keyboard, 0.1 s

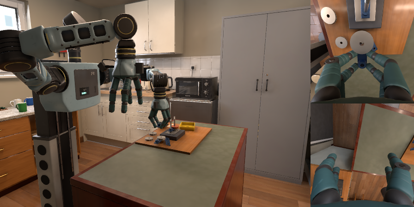R -87 109 612, 0 100 0, 27 0 96, 112, tips 19 -66 131, 19 66 131, -19 66 131, -19 -66 131. L 20 281 979, 0 100 1, 86 1 -51, 16, tips 19 16 131, 19 -17 131, -19 -16 131, -19 17 131. Base. Camera 1253, 0 18 98, 100 1 0

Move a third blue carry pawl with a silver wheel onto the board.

L> a1 f14 s2 x15
